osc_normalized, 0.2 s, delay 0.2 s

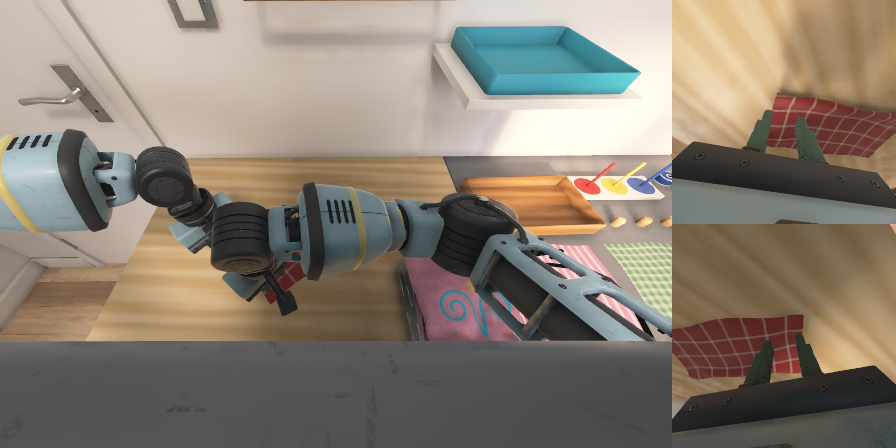R 360 128 72, 15 6 -99, -77 63 -8, 31. L 431 224 71, -3 -16 -99, 72 -69 9, 33. Base. Head 0 55. Camera 172 0 532, 57 0 -82, 0 -100 0

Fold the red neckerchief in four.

[-0.015, 0.024, -0.057, 0.007, 0.000, -0.031, 0.39, -0.001, 0.003, -0.061, 0.000, 0.000, 0.000, 0.41, 0.000, 0.000, 0.000, 0.000, 0.000]
